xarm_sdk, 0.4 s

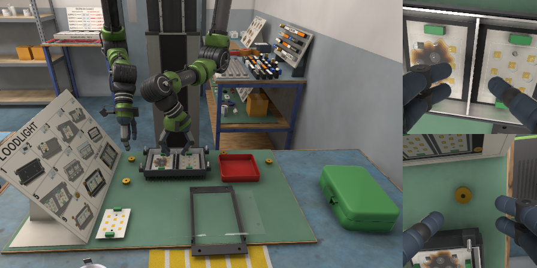R 376 -148 855, -2 0 -100, -100 0 2, 50, tips 0 -34 145, 12 33 147, -12 33 147. L 431 20 845, 0 -9 -100, 0 100 -9, 36, tips 0 27 146, 12 -26 146, -12 -26 146. Base. Camera 1183 70 1347, -87 4 -50, 5 100 1
right.set_servo_cartesian([376.1, -147.9, 854.6, 179.0, 0.2, -89.8])
right.set_gripper_position(337)
right.move_thumb(0.0, -34.3, 145.3)
right.move_index(11.5, 32.7, 146.9)
right.move_middle(-11.5, 32.8, 146.6)
left.set_servo_cartesian([430.6, 20.1, 844.9, -174.7, 0.0, -179.8])
left.set_gripper_position(239)
left.move_thumb(0.0, 26.8, 145.7)
left.move_index(11.5, -25.9, 146.5)
left.move_middle(-11.5, -25.7, 146.4)
base.move(0.0, 0.0, 0.0)

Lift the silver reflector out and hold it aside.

right.set_servo_cartesian([376.0, -148.0, 854.6, 179.0, 0.2, -89.8])
right.set_gripper_position(660)
right.move_thumb(0.0, -57.9, 145.5)
right.move_index(11.5, 56.8, 147.0)
right.move_middle(-11.5, 56.9, 146.7)
left.set_servo_cartesian([432.7, 20.7, 827.7, -174.8, -0.1, -180.2])
left.set_gripper_position(105)
left.move_thumb(0.0, 15.3, 145.6)
left.move_index(11.5, -16.2, 146.6)
left.move_middle(-11.5, -16.7, 146.4)
base.move(0.1, 0.0, 0.0)
